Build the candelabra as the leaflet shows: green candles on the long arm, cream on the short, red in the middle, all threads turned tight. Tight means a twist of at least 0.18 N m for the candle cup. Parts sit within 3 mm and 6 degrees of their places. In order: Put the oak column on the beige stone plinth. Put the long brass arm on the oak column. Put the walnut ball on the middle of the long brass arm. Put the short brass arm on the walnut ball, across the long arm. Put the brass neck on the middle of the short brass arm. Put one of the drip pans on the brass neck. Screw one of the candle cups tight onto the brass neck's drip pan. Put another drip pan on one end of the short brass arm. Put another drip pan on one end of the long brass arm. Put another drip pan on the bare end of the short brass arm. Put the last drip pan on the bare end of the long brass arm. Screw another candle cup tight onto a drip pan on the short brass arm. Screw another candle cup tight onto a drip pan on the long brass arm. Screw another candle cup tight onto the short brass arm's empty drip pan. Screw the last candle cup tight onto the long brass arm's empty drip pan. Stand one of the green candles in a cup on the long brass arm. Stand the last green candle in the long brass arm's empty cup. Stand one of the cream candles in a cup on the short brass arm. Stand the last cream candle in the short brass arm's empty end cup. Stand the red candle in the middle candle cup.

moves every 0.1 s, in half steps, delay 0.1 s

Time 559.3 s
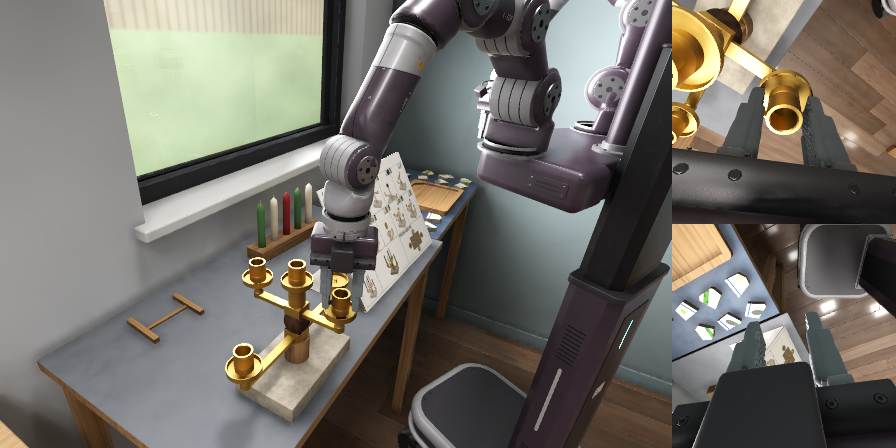C526 R617562545500600500571500430040e650450519 L507593378500600501600500503036e540481405

L502498502500380500500
L502498500500382500500
L502498500500382500500
L502498500500384500500
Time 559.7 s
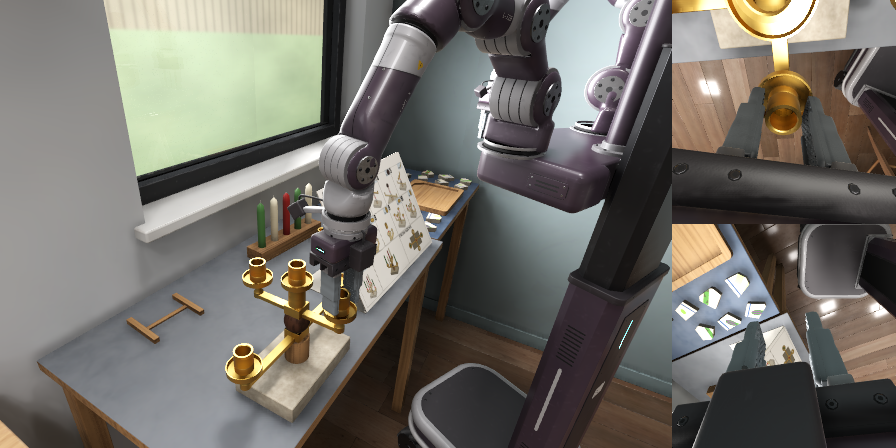C526 R617562545500600500571500430040e650450519 L507593378500600501562499578036e540481405

L502498502500404500500
L502498502500432500483
L502498500498486502500
L502498502498540500500
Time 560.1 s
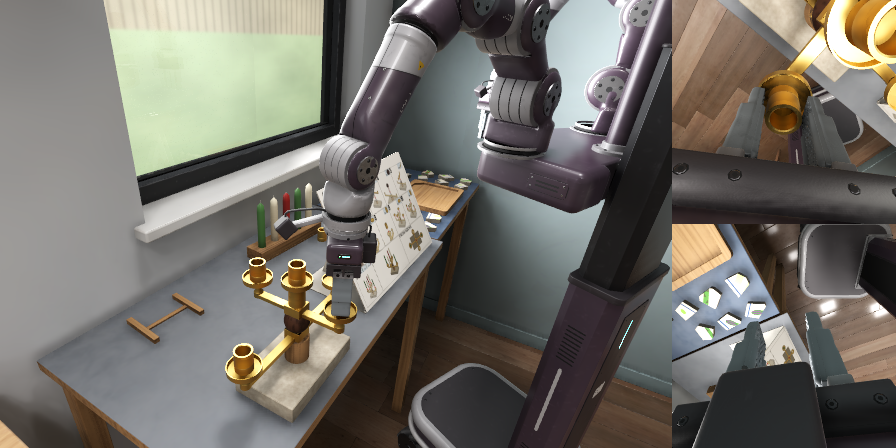C526 R617562545500600500571500430040e650450519 L507593378500600501498499600028e541481405

L502498502500584500500
L502498502500608500500
L502498502500618500500
L502498500500618500500
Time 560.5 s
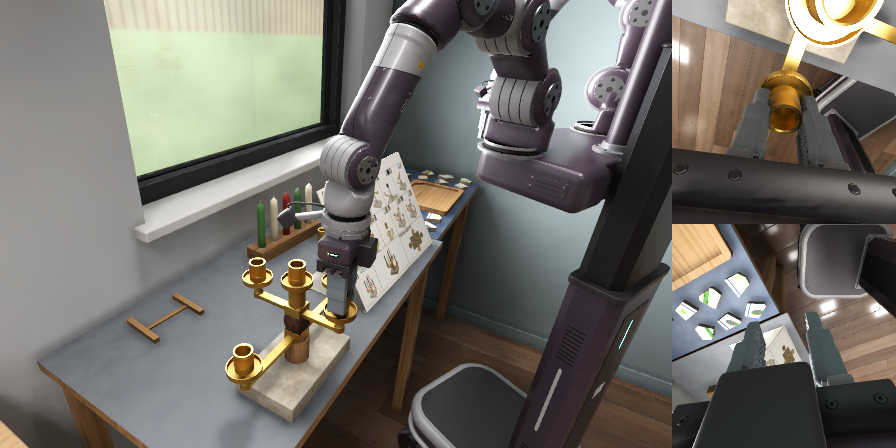C526 R617562545500600500571500430040e650450519 L507593378500600501546499589028e541481405

L502498500500618500500
L502498502500618502500
L502498502500618502500
L502498502500618502500
